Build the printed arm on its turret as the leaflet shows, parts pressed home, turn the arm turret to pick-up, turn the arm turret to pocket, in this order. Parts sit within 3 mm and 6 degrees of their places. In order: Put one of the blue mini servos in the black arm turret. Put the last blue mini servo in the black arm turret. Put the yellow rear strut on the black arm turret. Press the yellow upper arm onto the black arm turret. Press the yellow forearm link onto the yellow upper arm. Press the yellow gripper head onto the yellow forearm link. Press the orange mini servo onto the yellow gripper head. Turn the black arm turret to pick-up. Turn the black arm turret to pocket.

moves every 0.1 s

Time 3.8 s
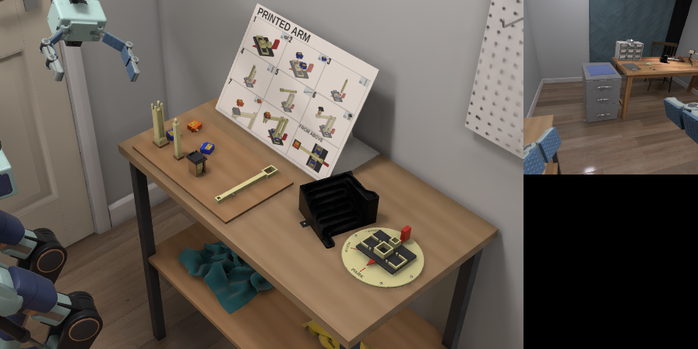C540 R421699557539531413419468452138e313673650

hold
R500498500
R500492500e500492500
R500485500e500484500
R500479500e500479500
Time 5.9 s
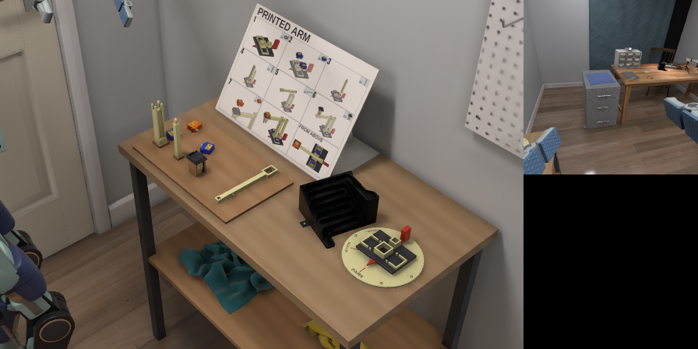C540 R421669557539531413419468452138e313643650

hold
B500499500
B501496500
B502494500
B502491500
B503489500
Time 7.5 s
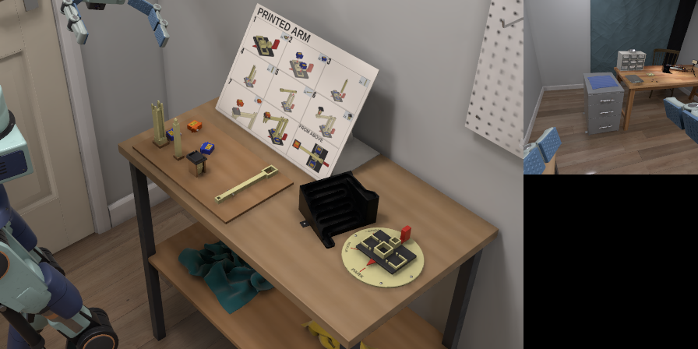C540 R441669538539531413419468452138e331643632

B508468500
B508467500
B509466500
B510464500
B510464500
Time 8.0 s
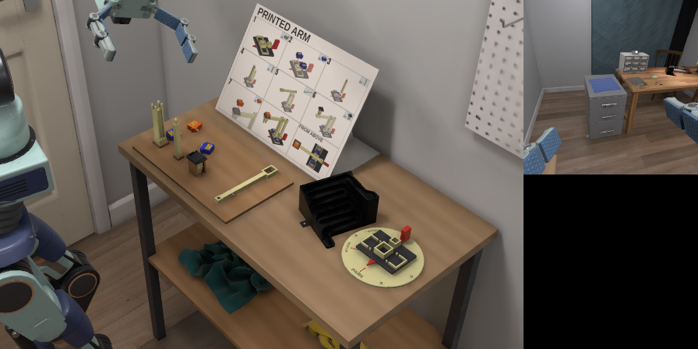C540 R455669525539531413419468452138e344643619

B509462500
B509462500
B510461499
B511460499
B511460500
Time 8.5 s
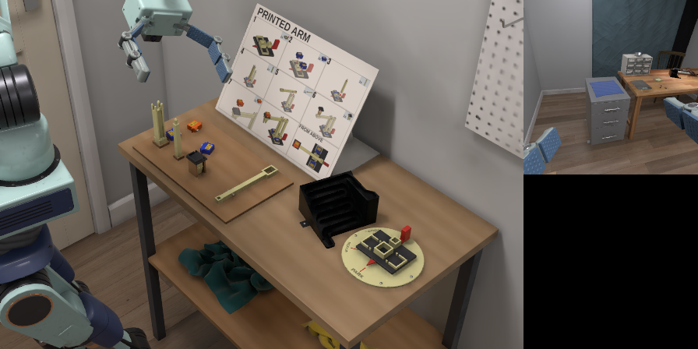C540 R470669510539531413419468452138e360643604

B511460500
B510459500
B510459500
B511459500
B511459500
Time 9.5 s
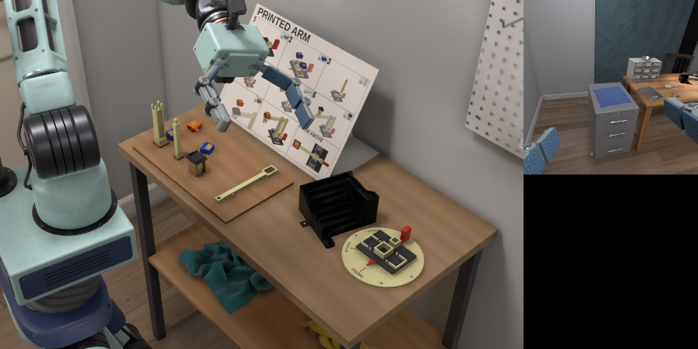C540 R503669478539531413419468452138e392643573

B510463500
B509464500
B509466500
B509467500
B508468500
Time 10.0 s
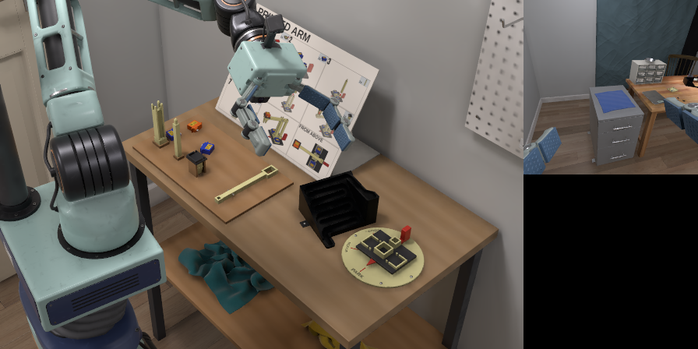C540 R517669465539531413419468452138e406643559

B507470500
B507472500
B507474500
B507475500
B506477500
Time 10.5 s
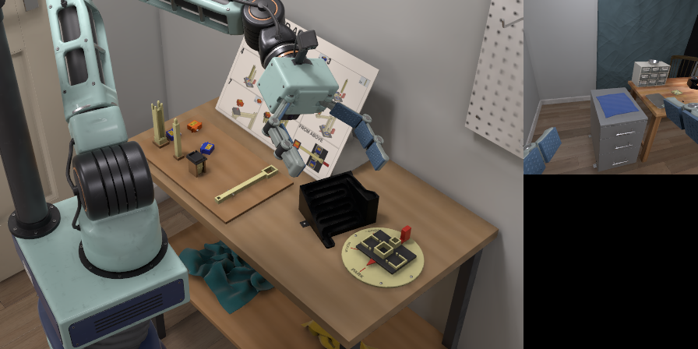C540 R527669454539531413419468452138e417643548

B505479500
B505481500
B505483500
B504485500
B503487500
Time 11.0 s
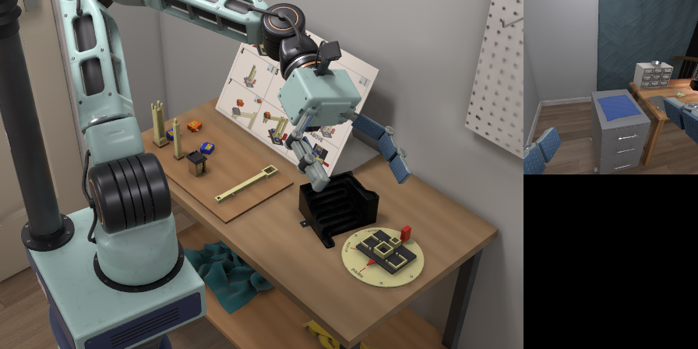C540 R534669448539531413419468452138e425643541

B502490500
B502492500
B502494500
hold
hold
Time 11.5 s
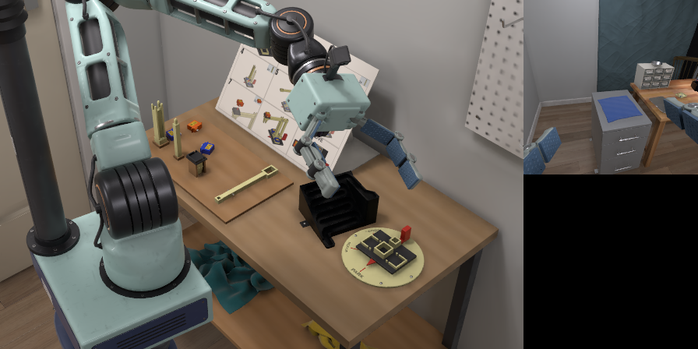C540 R537669445539531413419468452138e428643538

hold
hold
hold
R498497506500501500460
R494497515501502500460
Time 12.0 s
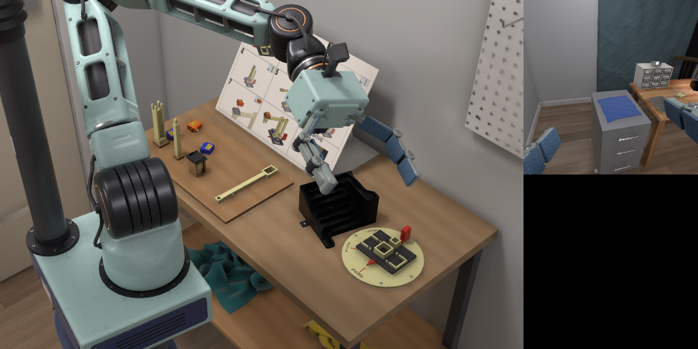C540 R536668447539531413418468452136e427643539

R489507529503506501460
R485519539505510501460e497510507
R484524543507514501460e505511510
R484525541509516502460e513508510
R484525540510517502460e518506510
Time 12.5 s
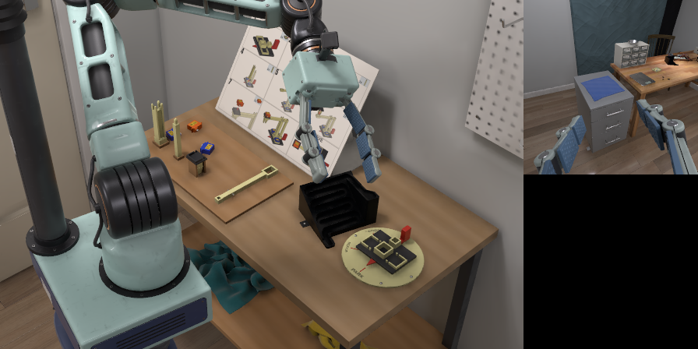C540 R528679468519541411410471468070e427648542

R484525540510518501471e520506510
R484525540509518500500e520507510
R485524540509518499500e519508509
R485524540510518499500e518509509
R484525540510518498500e517510509
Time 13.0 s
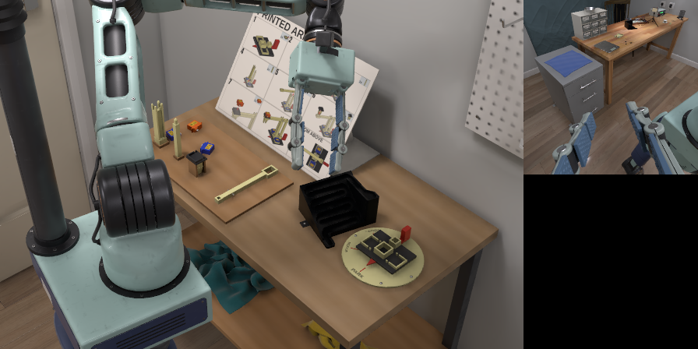C540 R519692489492555417403476494048e436653547

R484525539509518498500e516509508
R485524539509517498500e515510507
R485524540509518497500e513510507
R485524540509518496500e511508505
R485524540508518496500e509498500
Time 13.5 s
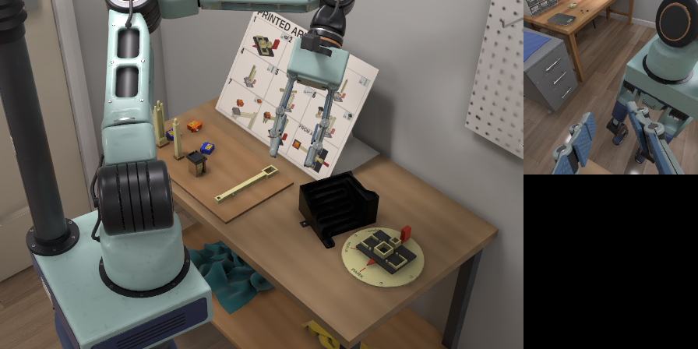C540 R510705511472568432404481521048e442659551

R485524540508518496500e508489495
R485524540508518495500e507481491
R486524540508518494500e506477487
R485523540507518494500e504480489
R485523540507519494500e503485491
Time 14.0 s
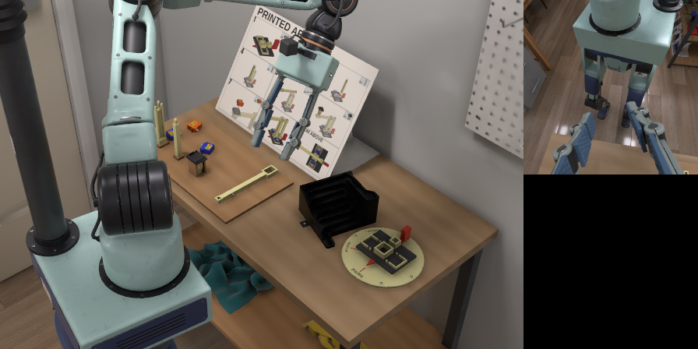C540 R502718532460578452414486549048e445651547

R486523540507518494500e501486491
R487523539506518493500e498490493
R486523540506518493500
R486524540506518493500
R486523540505518492500
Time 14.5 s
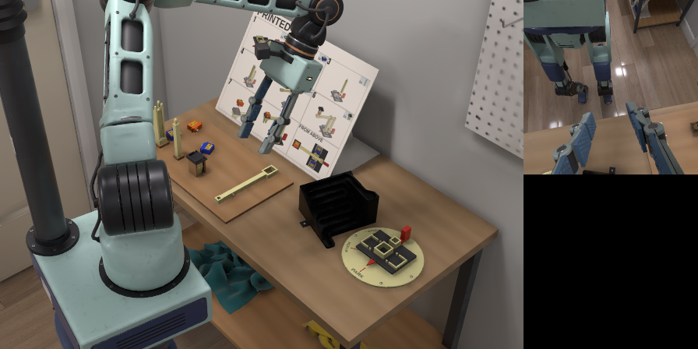C540 R494731553458587473432490573048e443649546

R486523539504518492500
R486523539504518492500
R487523539504518492500
R487522539503518492500
R487522538502518492500
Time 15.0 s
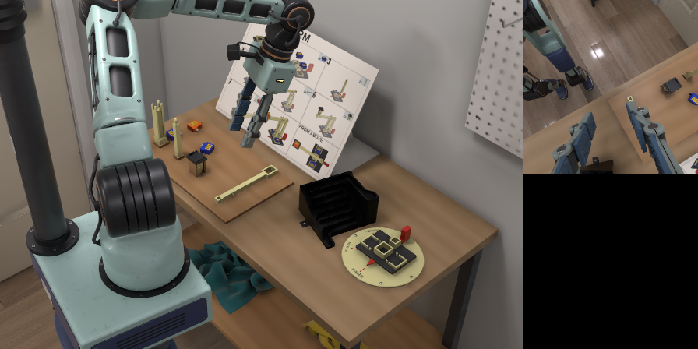C540 R486743574466593489458495591048e433656549

R487522538502517492500
R487523538502517492500
R487523539502518492500e478521503
R487523539501518492500
R487523538500518492500e484515500
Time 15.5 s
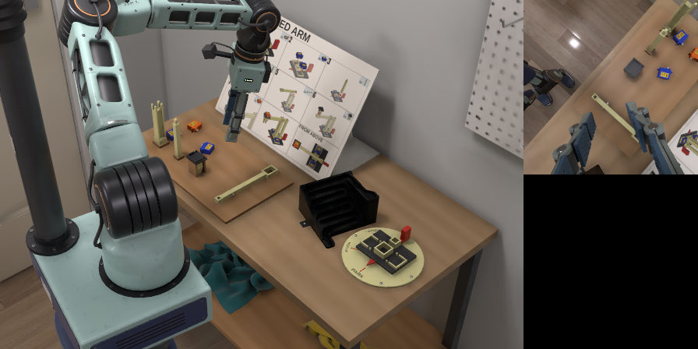C540 R479755595478598499489498599048e422666550

R487522537500517492500e488510499
R487522538500517492500e491509500
R487522538500517492500e495509501
R487523538499518492500e499510503
R487523538498517492500e505513506
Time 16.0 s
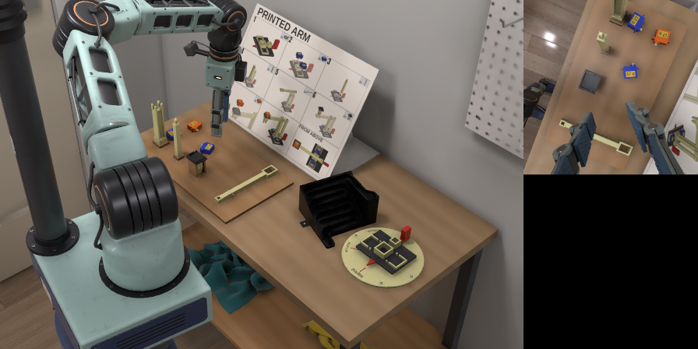C540 R471768615493600501521501598048e419672551

R487523540499515493500e509519509
R486525540499512495500e513525510
R490524529500507497500e514520509
R495521516501503499500e510512505
R499512506
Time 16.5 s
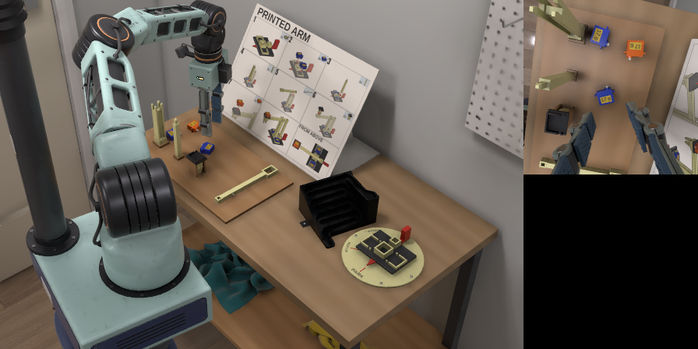C540 R466780629500600499536501593048e426683556

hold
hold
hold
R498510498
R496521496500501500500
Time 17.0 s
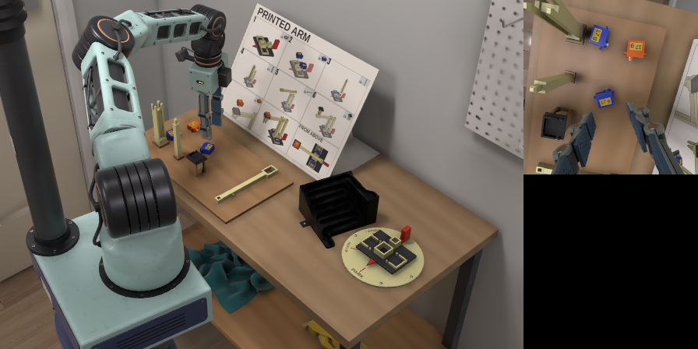C540 R465783629500600500536500593048e425684556

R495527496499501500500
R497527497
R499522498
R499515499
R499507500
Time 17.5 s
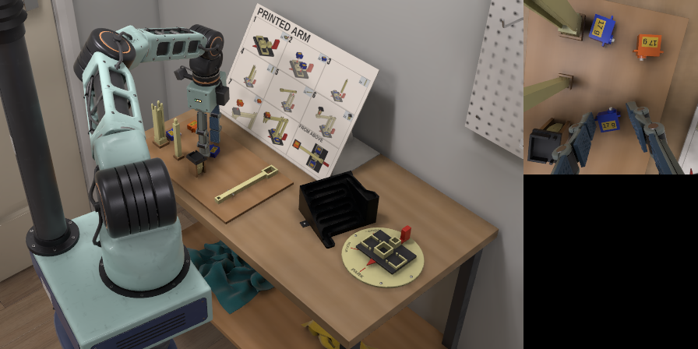C540 R464793628500600499537501593048e425690557

R500504500500501500500
hold
R500503501
R500501501501500500491
R499492501
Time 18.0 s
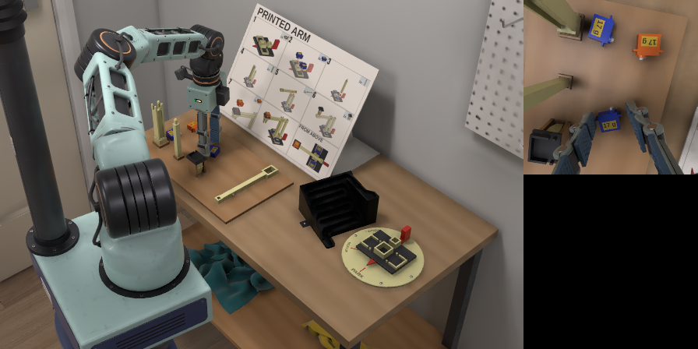C540 R464793628500600499538501593043e425691557

R500480500
R505469496500502500500
R509467492500504500500
R509481493500504500500
R505499495499503500500
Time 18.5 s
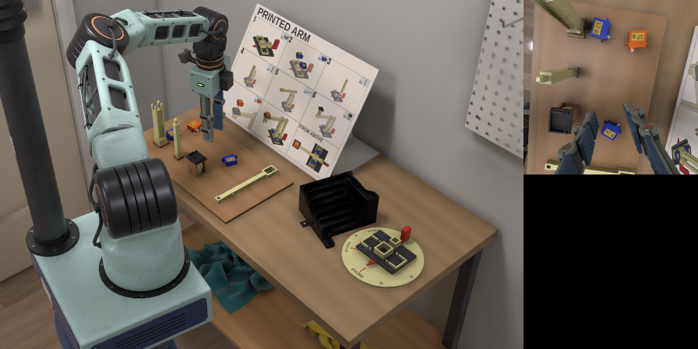C540 R467781625500600500542500591040e423682555

R503506498
hold
hold
hold
R500495500500505500508
R501489498500510500500
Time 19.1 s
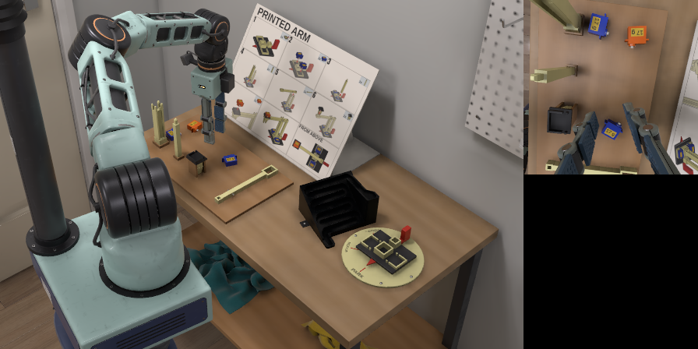C540 R468782625500600499545501589040e424683556

R504489496501514500500
R507495493500516500500
R509498492500517500500
R509499491500517500500
R509499491500517500500
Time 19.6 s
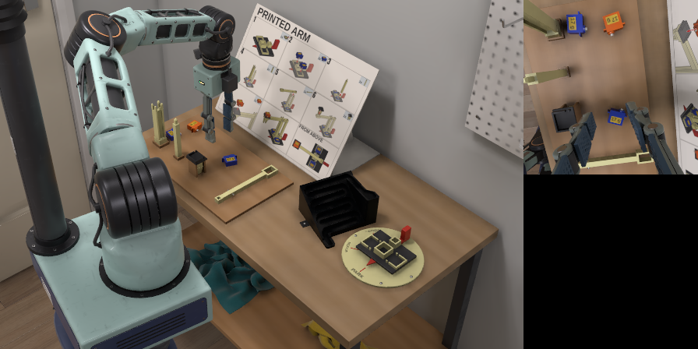C540 R471779622499600500569501573048e422680555

R509500491500518500500e502493499
R509500492500517500500e505489499
R510500491500517499500e504492500
R509501491500517499500
R508503492500517500500
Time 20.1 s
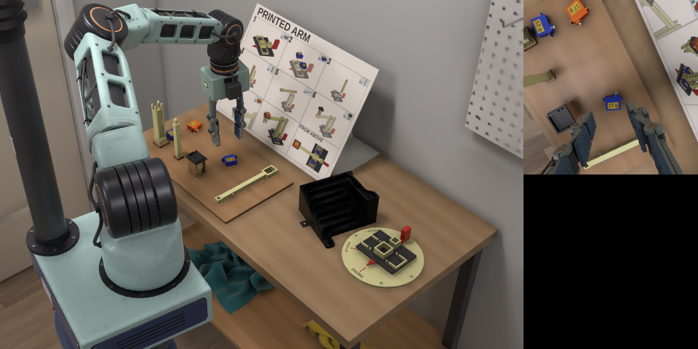C540 R476779617500600500589500547048e423677554

R505508495499514500500
R503511498499510500500
R500508499500505500500
R500503500
R500500500
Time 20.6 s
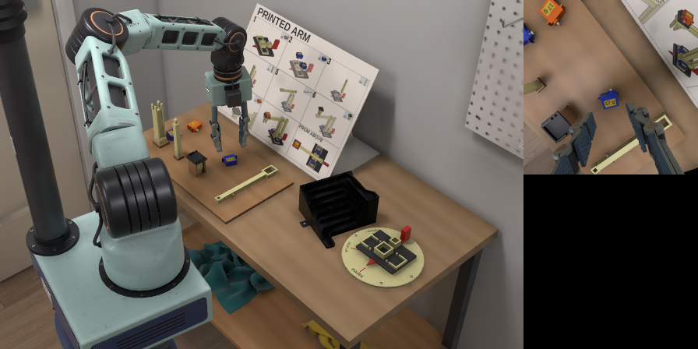C540 R478782615500600499595500532048e423679555

hold
R500501500
R500509500
R500518501
R500523501
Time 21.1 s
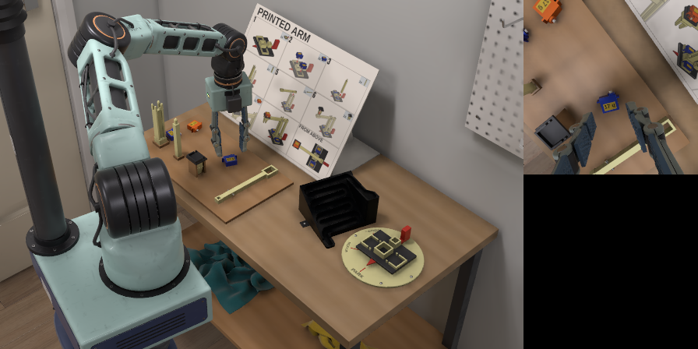C540 R478787616500600499595500532048e424681555

R499523500
R499519499
R500512500
R501506500
R500502500
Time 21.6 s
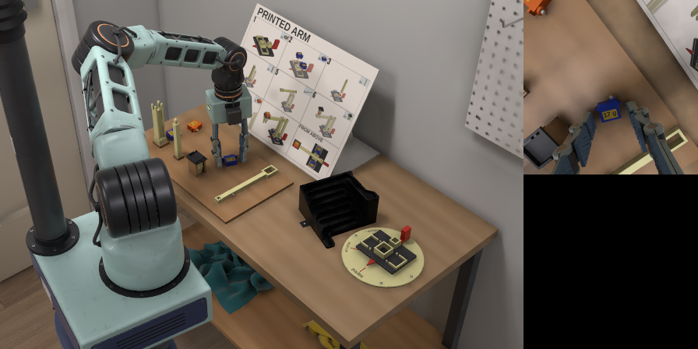C540 R477794616500600499595500532048e425686556

hold
hold
R500500500500500500460
R500500500500500500460
R500500500500500500460
R500500500500500500462
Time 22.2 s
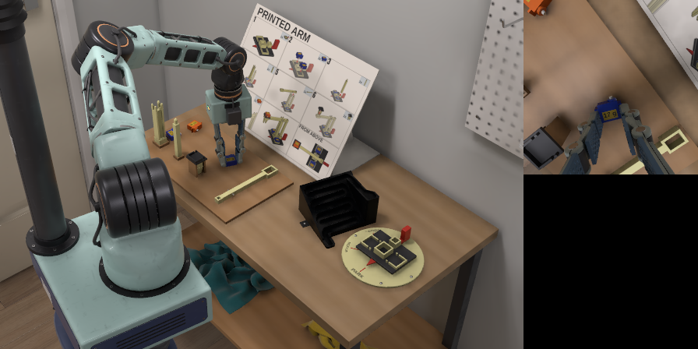C540 R477794616500600500595500532027e425686556

hold
hold
R500498500
R500491500
R501482500
